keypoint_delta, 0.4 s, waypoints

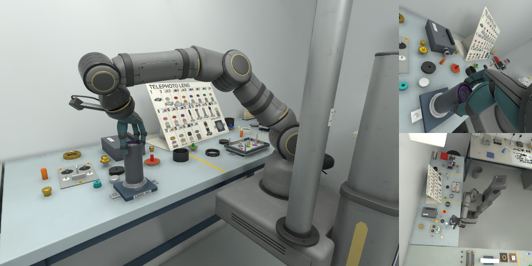R -172 193 531, 0 100 0, 31 0 95, 41, tips 14 11 105, 20 65 105, 5 65 106. Base. Camera 314, 0 27 96, 100 -2 0

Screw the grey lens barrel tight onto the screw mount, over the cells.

R500500500520499489478500508t500496500i500503500m500504500 B500500500
